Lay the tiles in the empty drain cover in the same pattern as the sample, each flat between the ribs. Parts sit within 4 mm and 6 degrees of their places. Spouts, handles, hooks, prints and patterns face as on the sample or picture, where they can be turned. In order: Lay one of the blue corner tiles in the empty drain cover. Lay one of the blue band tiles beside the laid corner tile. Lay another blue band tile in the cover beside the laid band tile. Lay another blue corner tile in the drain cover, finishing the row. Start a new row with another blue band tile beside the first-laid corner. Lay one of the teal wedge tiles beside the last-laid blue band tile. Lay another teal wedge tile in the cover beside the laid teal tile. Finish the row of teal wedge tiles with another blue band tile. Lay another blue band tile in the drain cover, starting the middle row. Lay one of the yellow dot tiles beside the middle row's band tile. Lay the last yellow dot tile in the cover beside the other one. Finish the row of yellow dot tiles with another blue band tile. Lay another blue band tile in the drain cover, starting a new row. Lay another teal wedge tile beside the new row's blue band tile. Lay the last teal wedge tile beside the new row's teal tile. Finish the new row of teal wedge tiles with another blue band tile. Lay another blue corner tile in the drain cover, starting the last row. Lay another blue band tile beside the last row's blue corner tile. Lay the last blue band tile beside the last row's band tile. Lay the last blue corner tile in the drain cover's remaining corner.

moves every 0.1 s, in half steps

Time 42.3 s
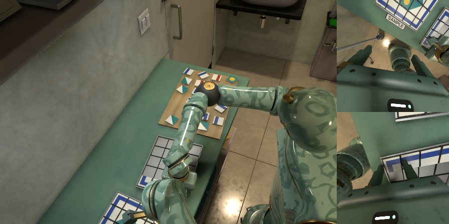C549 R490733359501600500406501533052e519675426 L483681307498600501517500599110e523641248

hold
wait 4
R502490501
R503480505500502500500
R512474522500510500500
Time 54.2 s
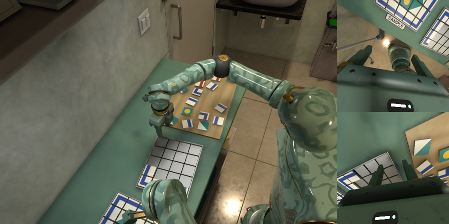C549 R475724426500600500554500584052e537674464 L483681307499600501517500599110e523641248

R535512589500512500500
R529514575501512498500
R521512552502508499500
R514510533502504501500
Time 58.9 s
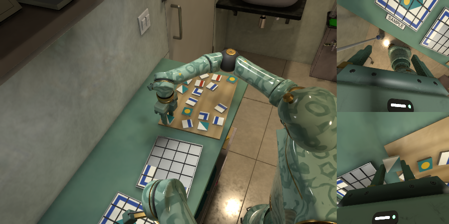C549 R478725437499600500551500586043e545674471 L483681307498600501517500599110e523641248

R487492392498490499500
R488496389498490499500
R487498390500490500500
R485500390500490500500e449508436
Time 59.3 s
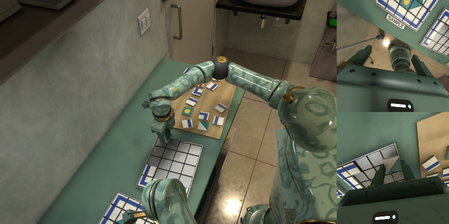C549 R475724416500600500545500589043e534674460 L483681307498600500517500599110e523641248

R485504392500490500500
R485508390500488500500
R487510392499488502500
R489512406498492501500
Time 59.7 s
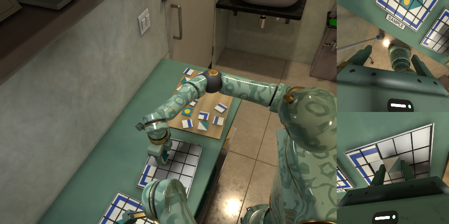C549 R472726392501600501537499593043e524675443 L483681307498600501517500599110e523641248

R491514423498492501500
R493512444500494500500
R496510463500496500500
R499506481
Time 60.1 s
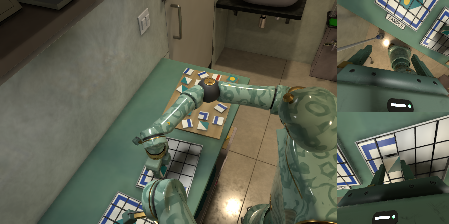C549 R471729378501600500533500594043e520677433 L483681307498600501517500599110e523641248

R500502494
hold
hold
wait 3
R502504499
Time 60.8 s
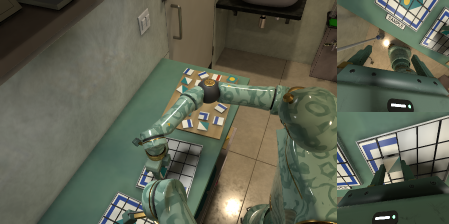C549 R471729378501600500533500594043e520677432 L483681307498600501517500599110e523641248

R502510499
R502512499499500502500
R502510501
R502506501
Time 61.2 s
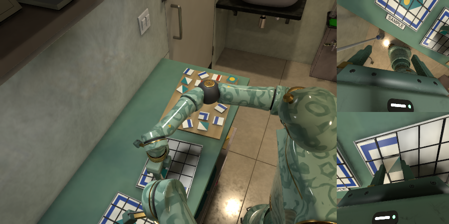C549 R471732378500600499533501594043e520679432 L483681307498600501517500599110e523641248

R500504500500500500510
R500502500500500500509
hold
R502498501
hold
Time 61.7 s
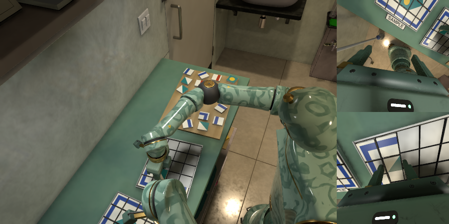C549 R471732378500600499533501594052e520680432 L483681307498600501517500599110e523641248

hold
R502490501
R503480503500502500500
R511474511500510500500
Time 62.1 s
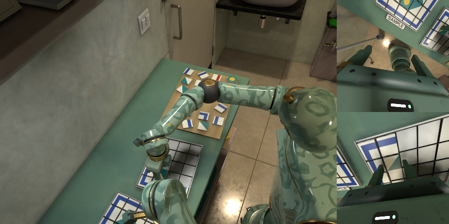C549 R471730378500600499535501594052e520678433 L483681307498600501517500599110e523641248

R521474522500518500500
R530474535500528500500
R538476544500534500500
R543482547500538500500
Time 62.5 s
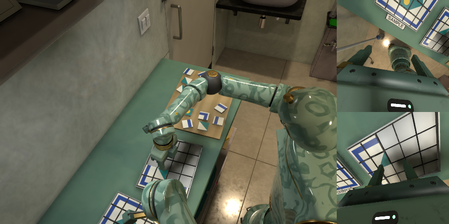C549 R478725386499600499554501584052e523676442 L483681307498600501517500599110e523641248

R543488547501538498500
R542494549501538498500
R541498547501538498500
R540498549501540498500
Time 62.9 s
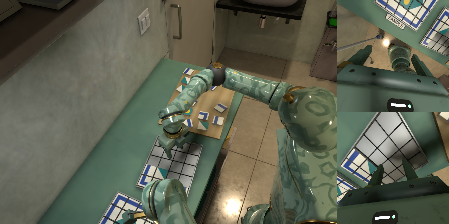C549 R486724397499600500576501565052e530677454 L483681307499600501517500599110e523641248

R541498547501538498500e534518549
R543498547501538498500
R540500549500538500500
R541500547500538500500
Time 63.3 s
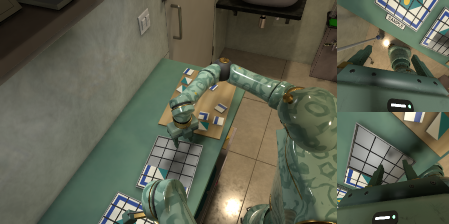C549 R495723408499600500592501540052e538681465 L483681307498600501517500599110e523641248

R543498547501538498500
R541498547501536498500
R541500547501538498500
R543502547501538498500
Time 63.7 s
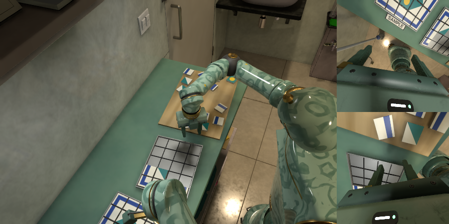C549 R504724418500600500599500512052e547683474 L483681307498600501517500599110e523641248

R540504549500536500500
R540508549500538500500
R541510547501538498500
R536512541501532498500
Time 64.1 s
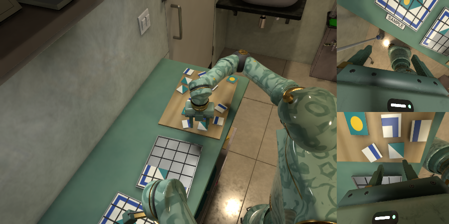C549 R512726429500600500599500484052e559685481 L483681307498600501517500599110e523641248

R528514533500526500500
R521512522500520500500
R514510516500512500500
R508506508500506500500
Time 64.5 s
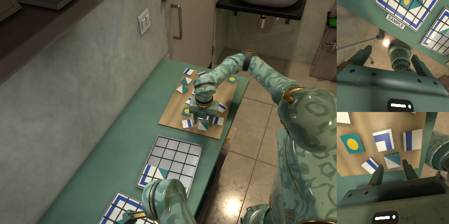C549 R516728433499600500596500472052e567686485 L483681307498600501517500599110e523641248

R505502504
hold
hold
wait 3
R500508500
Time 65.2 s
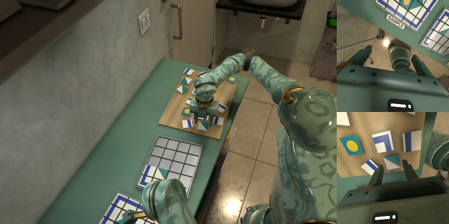C549 R516728434499600500596500471052e568687485 L483681307498600501517500599110e523641248

R500518500501502498500
R500520500
R500514500
R500510500
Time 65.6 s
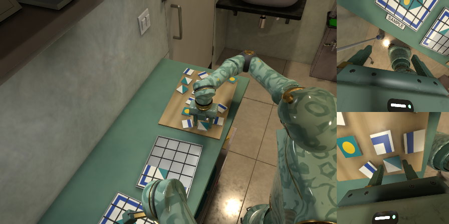C549 R516732434500600500595500470052e567688485 L483681307498600501517500599110e523641248

R502506501
hold
hold
R501498498500500500487
hold
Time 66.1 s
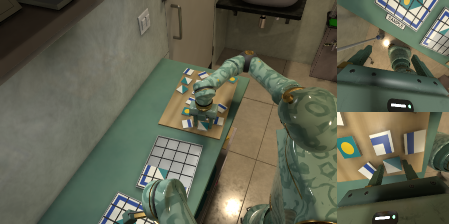C549 R516733434500600500595500470044e567689485 L483681307498600501517500599110e523641248

hold
hold
R502500501499500502496
hold
hold
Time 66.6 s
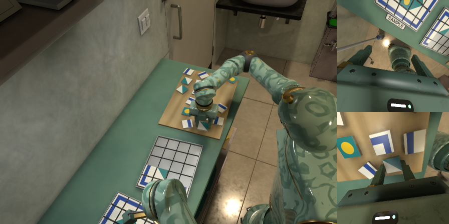C549 R516733434500600500595500470043e568689485 L483681307498600501517500599110e523641248

R500500500
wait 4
R500488500
R499474498500498500500
R495468488500492500500
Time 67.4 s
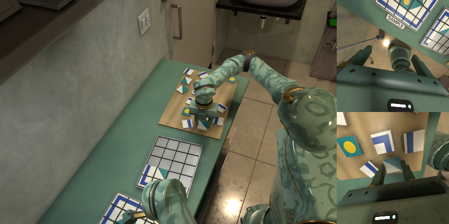C549 R516731434500600500596500470043e567688485 L483681307498600501517500599110e523641248

R489470478500484500500
R484476468500476500500
R476480460500470500500
R473488455500468500500
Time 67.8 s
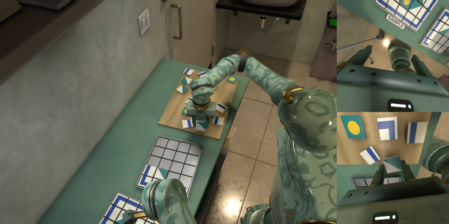C549 R513726428500600500599500484043e559685481 L483681307498600501517500599110e523641248

R474492453500466500500
R474496453499464502500
R474498453499464502500
R474498451500466500500
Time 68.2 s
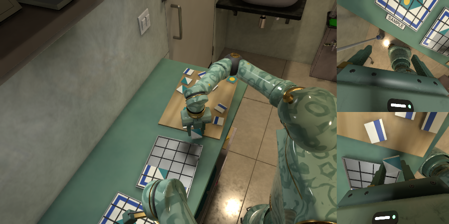C549 R506724417500600500599500514043e549684475 L483681307498600501517500599110e523641248

R474498451500466500500
R474498453499466502500
R472498453499464502500
R472498453500464500500
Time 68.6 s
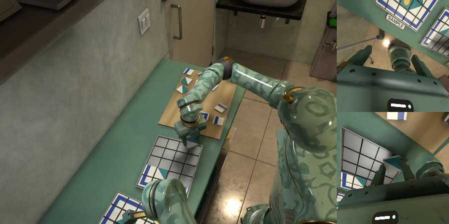C549 R500724406500600500592500540043e540682467 L483681307498600501517500599110e523641248

R474498453500466500500
R474498453499466502500
R474498453498466501500
R474498453498466499500
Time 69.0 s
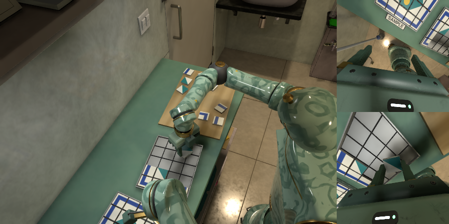C549 R495724397500600500580500560043e532680458 L483681307498600501517500599110e523641248

R472498453500464500500
R474500453499464502500
R474504453499466502500
R474508453499466502500
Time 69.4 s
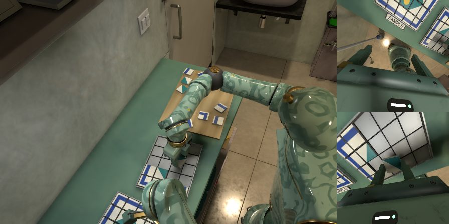C549 R488724385501600500559500581043e526678448 L483681307498600501517500599110e523641248

R474512453499466502500
R476512460499470502500
R481512465500474500500
R488512476500482500500
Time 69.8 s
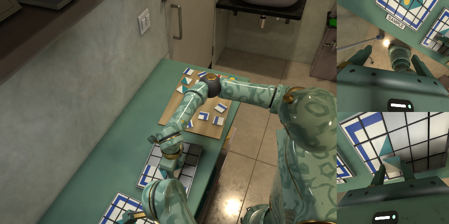C549 R483727376501600500538500592043e522678438 L483681307498600501517500599110e523641248

R492510483499488502500
R496506493
R501502498500498500500
R502500499
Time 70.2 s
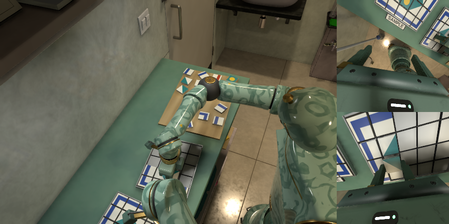C549 R482729374500600500533500594043e521678436 L483681307498600501517500599110e523641248

hold
hold
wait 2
R500504500
R502510501
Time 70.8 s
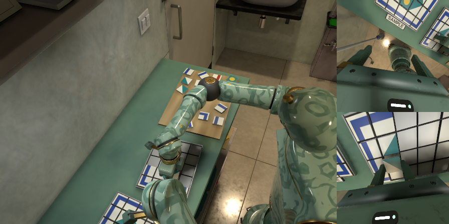C549 R482729374500600500533500594043e521679436 L483681307498600501517500599110e523641248

R502512501498500499500
R502510501
R500506500
R500504500499500502510
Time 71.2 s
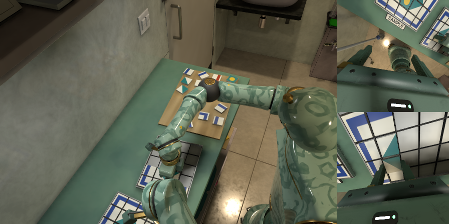C549 R482732374501600499533500594043e521680436 L483681307498600501517500599110e523641248

R502502501499500502509
R502500501
hold
hold
hold
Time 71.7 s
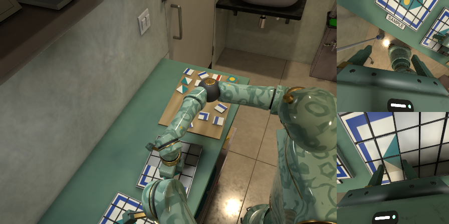C549 R482733374500600499533501594052e521681437 L483681307498600501517500599110e523641248

R502490501
R505480505500498500500
R516474523500492500500
R531472544500484500500
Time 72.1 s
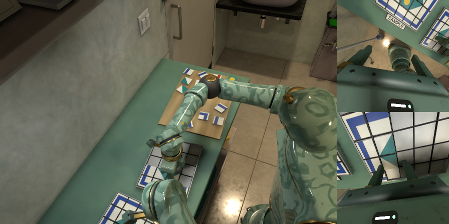C549 R483729376500600499531501595052e522679439 L483681307498600501517500599110e523641248

R546474565500474500500
R558476583501468498500
R563482588501468498500
R563488588501466498500
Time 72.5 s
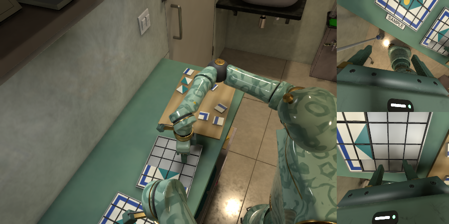C549 R496724395500600499506501600052e531675457 L483681307498600501517500599110e523641248

R564494591501466498500
R564496591501466498500
R564498591500466500500
R564498591502464501500
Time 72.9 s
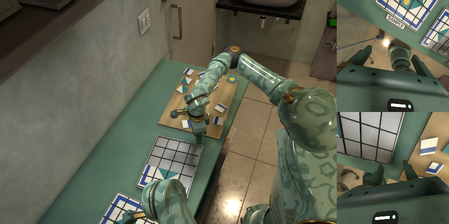C549 R509724415499600499481501598052e548673474 L483681307499600501517500599110e523641248

R565498593502464499500
R563500593501466498500
R564502591501466498500
R564504591501466498500
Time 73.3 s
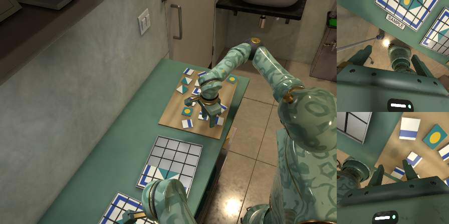C549 R521724433500600499459500591052e571674486 L483681307499600501517500599110e523641248

R562508590501466498500
R561512588502466499500
R553514577502470501500
R546514565500476500500
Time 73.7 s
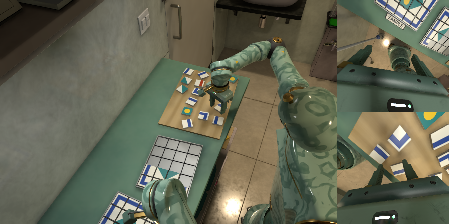C549 R534726453500600499436500577052e595678490 L483681307498600501517500599110e523641248

R532512548502482499500
R522512533502488499500
R512508516
R507502506500498500500
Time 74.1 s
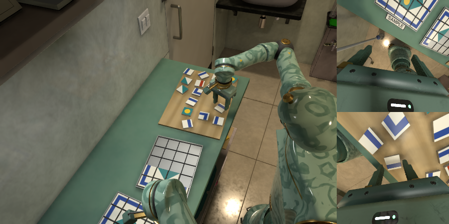C549 R538729459500600500431500572052e604681490 L483681307498600501517500599110e523641248

R501500502
hold
hold
hold
hold
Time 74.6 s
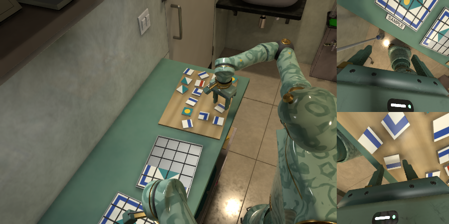C549 R538729459500600500431500572052e604681490 L483681307498600501517500599110e523641248

R502508501
R502516501
R502518499
R502514499
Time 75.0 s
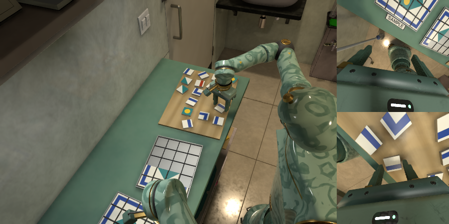C549 R538732459500600500431500572052e605681490 L483681307498600501517500599110e523641248

R500510500
hold
R500502500
R502500501501500498487
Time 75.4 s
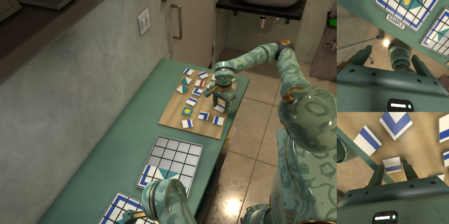C549 R538733459500600500431500572052e605681490 L483681307498600501517500599110e523641248

hold
hold
hold
R501498498499500502496
hold
